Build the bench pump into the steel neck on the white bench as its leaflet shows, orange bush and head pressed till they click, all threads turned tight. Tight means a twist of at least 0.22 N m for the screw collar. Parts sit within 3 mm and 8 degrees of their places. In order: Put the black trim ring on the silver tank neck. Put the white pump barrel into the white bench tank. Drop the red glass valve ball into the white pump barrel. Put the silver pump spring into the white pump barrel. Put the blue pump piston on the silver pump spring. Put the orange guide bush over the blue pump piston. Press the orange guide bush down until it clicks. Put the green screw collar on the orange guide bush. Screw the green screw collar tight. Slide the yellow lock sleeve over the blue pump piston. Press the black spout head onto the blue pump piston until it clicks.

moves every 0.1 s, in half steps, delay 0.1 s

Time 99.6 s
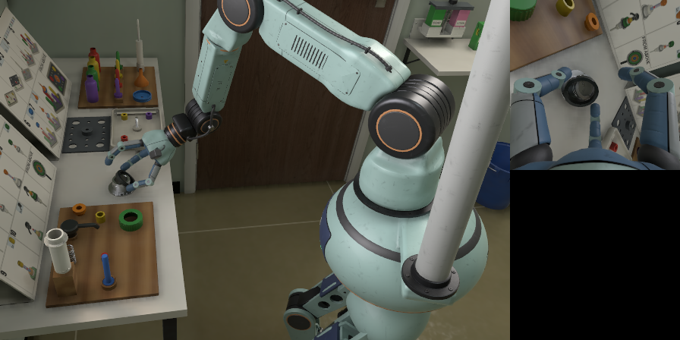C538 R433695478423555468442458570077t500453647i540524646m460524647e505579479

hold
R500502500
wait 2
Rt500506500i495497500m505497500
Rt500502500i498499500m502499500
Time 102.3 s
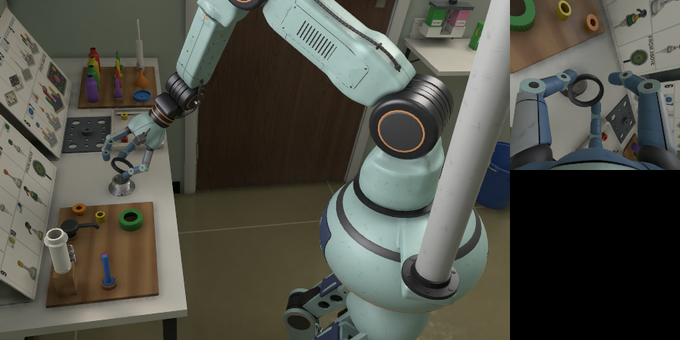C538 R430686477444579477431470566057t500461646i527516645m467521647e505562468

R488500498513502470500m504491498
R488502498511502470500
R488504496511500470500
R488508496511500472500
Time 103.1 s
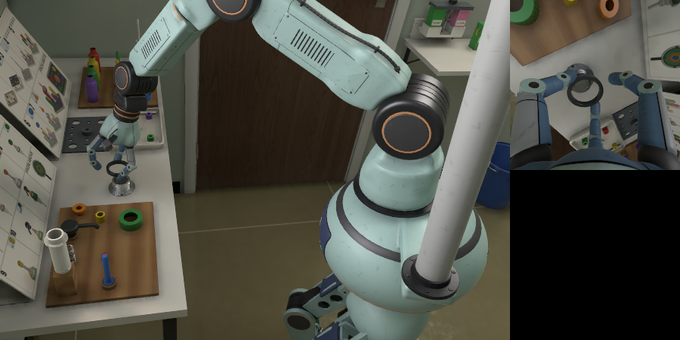C538 R427690476476597491424487563057t500461646i527516645m466520647e498568459

R500514500
R500504500500500498500
hold
R502500500500500500500
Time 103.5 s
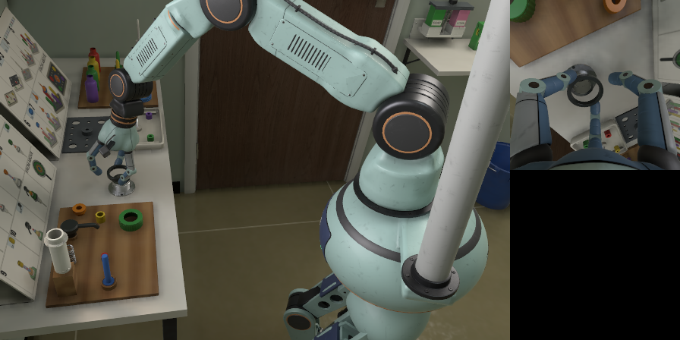C538 R427693476478597491424488563057t500461646i527516645m466520647e497569459

hold
R500500500
hold
hold
hold
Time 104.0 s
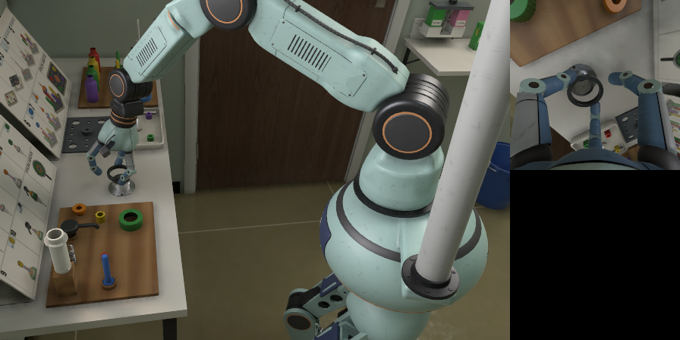C538 R427693476477597492424488563057t500461646i527516645m466520647e498569459

R504508498
R506514498
R504520498500500498500
R502522500
R500526500
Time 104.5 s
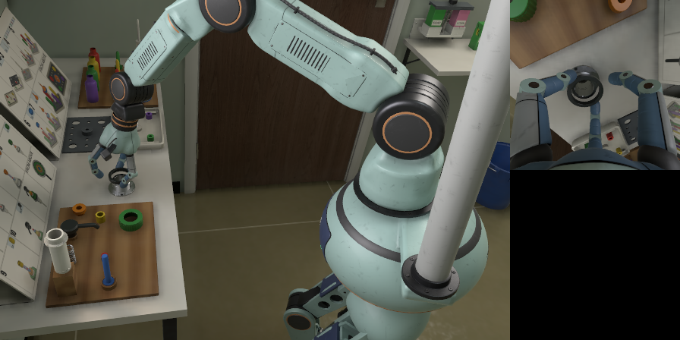C538 R428696476478597491424488563057t500461646i527516645m466520647e497572459

R500526500
R500524500
R500518500
R500510500
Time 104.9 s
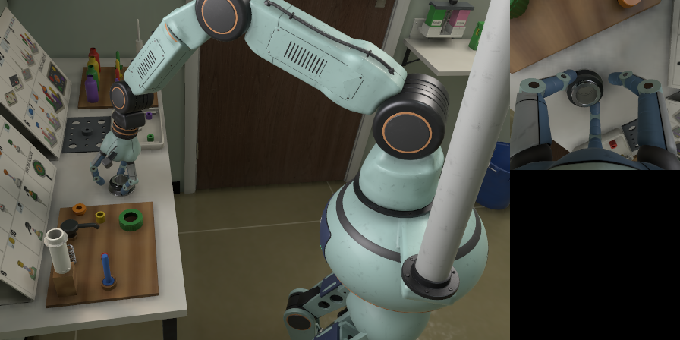C538 R428702476478597492424488563057t500461646i527516645m466520646e495576460

R500504500
hold
hold
R500502500498500500500t500503500m503496500
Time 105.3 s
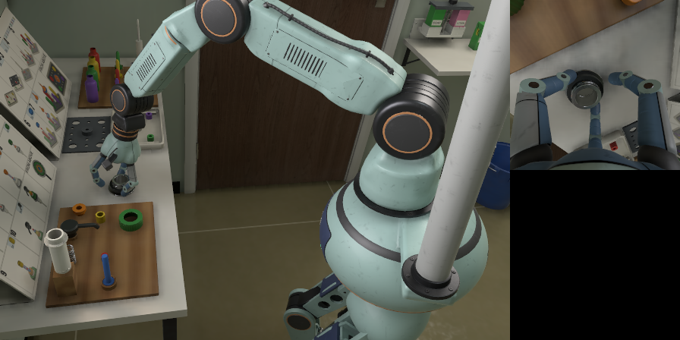C538 R428702476478597492424488563057t500461646i527516645m466520646e495576460

R500500500t500501500m500500501
Rt500498500i502501500m498501500
R500498500t500496500i504502500m496502500
R500490500t500491500i513507501m491504500
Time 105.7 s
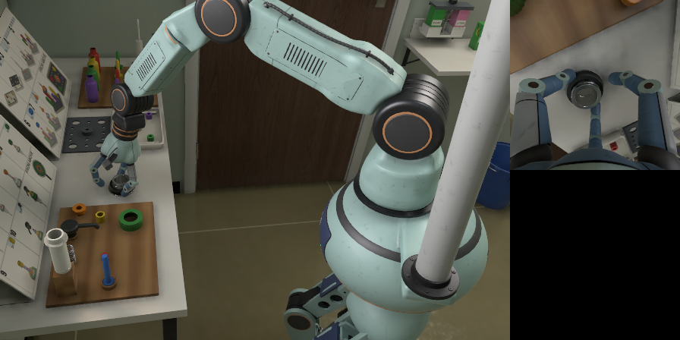C538 R428702476478597491424488563061t500458647i528517645m465521646e496576460

R500476500i512507501m491504500
R500454498t500496500i510506501m495502500
R500434498m499500500
R500416490498498502500t500501500
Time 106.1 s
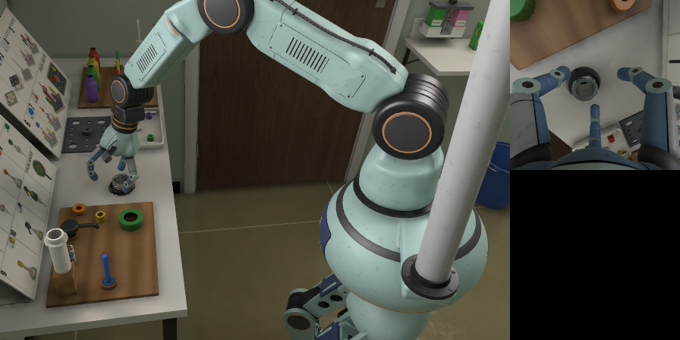C538 R428690475478597491424488563081t500451647i541524647m458524646e498568459

R501406478496496506500
R501408462494492510500
R502418444492488512500
R505434428487486516500
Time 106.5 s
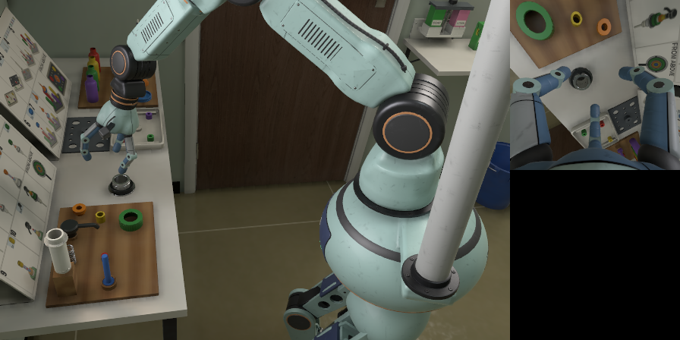C538 R428673468472595486421486560080t500452647i541524647m458524646e504553455

R503448414485484519500
R503466408483482521500
R503476404481480523500
R506482400481480523500
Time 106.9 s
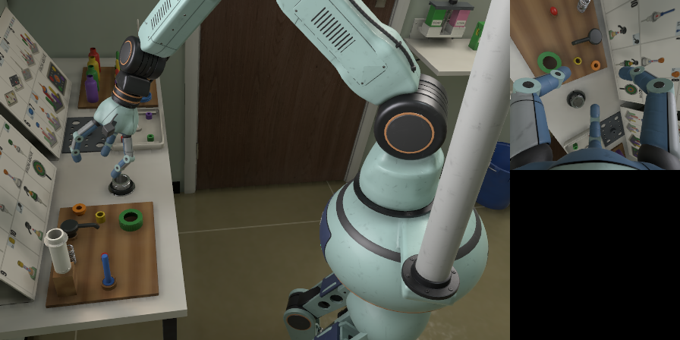C538 R429664448460587471417479551080t500452647i541524647m458524646e509544449

R504482398483480525500
R504484398483480525500
R503484402481480523500
R501484404481480523500
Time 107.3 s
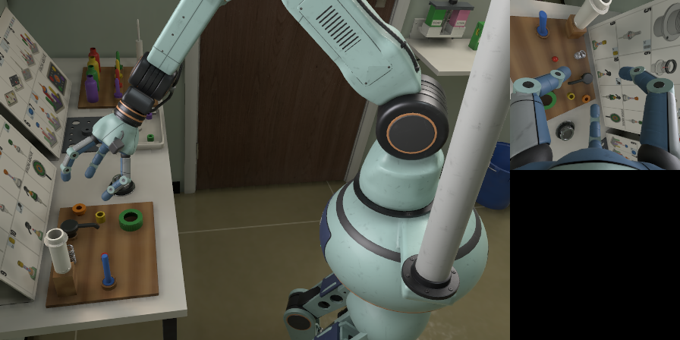C538 R430660425451574454415470543080t500452647i541524647m458524646e509542443

R501484402481480523500
R503486412485484521500
R503488428487486518500
R502492448490490514500
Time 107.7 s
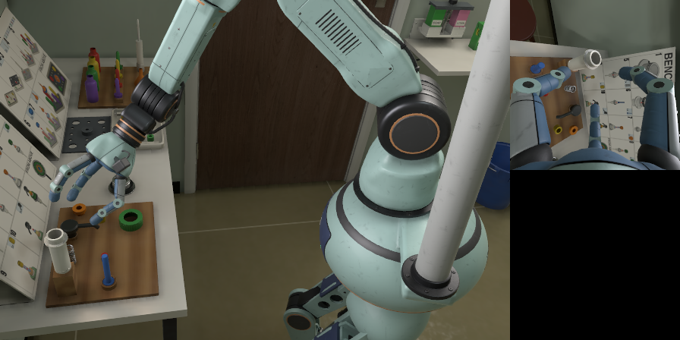C538 R430656406447560440415461536080t500452647i541524647m458524646e507543438

R499496472494494508500
R500498486496496504500
hold
R500500502500500500500
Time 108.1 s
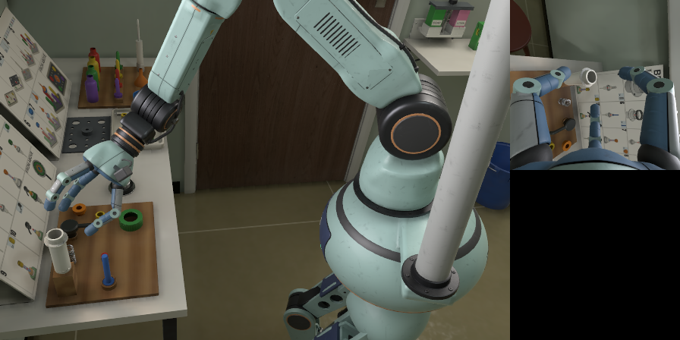C538 R430656402446556437416458535080t500452647i541524647m458524646e506544437

R500500502
hold
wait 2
R492506492t500512500i490494500m510494500
R485512483
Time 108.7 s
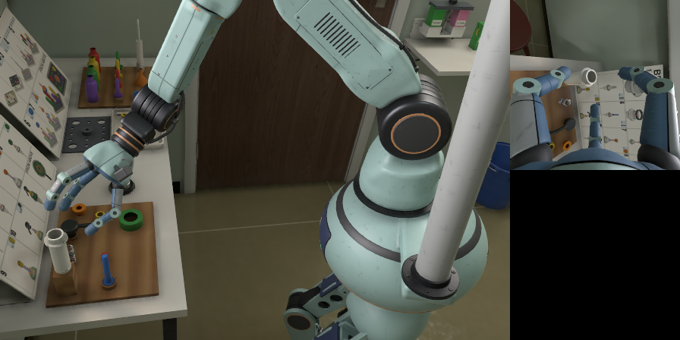C538 R430656402446556437416458535080t500452647i541524647m458524647e506545437

R477518475t500512500i490494500m510494500
R473520471i495497500
R479520475t500506500i495497500m504498500
R487516486i496498500m504498500
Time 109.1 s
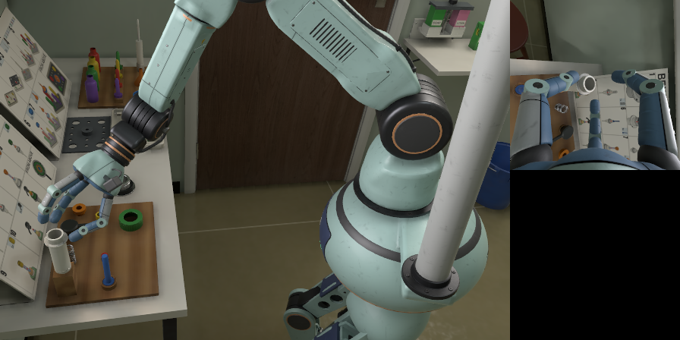C538 R425660396447556437416459535054t500466647i530518647m469518647e502549434

R494510492t500502499i498499499m502499499
Ri498499500m502499500
hold
hold
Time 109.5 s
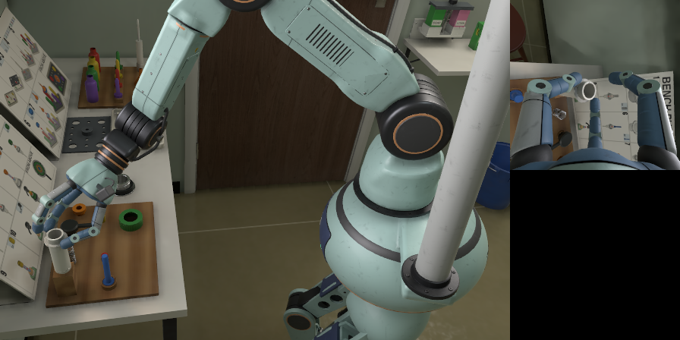C538 R424661395446556437416459535047t500469646i527516647m472516646e501551434

Rt500505500i495497500m504497500
Rt500511501i490494500m510494500
Rt500511501m510494500
Rt500502499i495497498m505498498
Rt500503497i495497497m507495496
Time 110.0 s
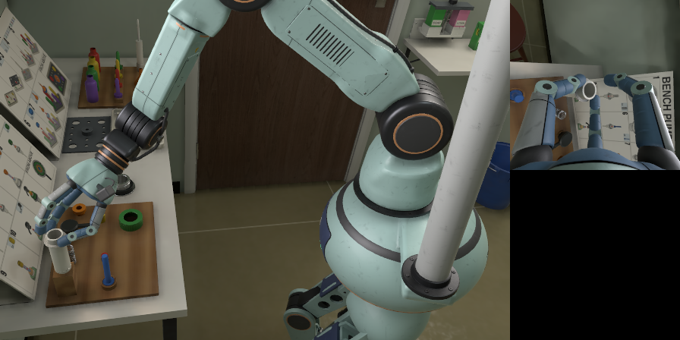C538 R424661395446556437416459535030t500477648i518511647m478513648e501551434

Rm506495496
Rt500507498i495497499m507494498
Ri496498499
R500498500
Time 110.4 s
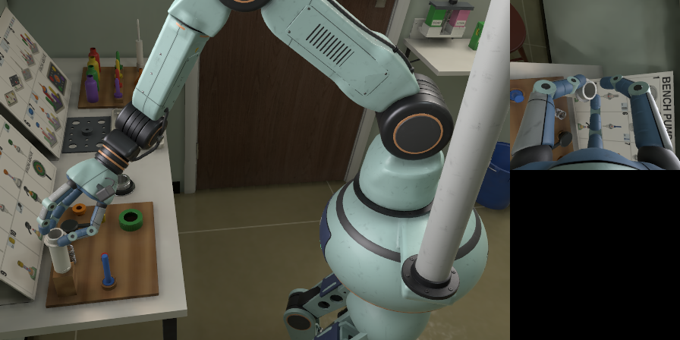C538 R424661395446556437416459535026t500477646i514508644m480513646e501551434

R500490500
R500476500
R500452500m506492497
R500430504
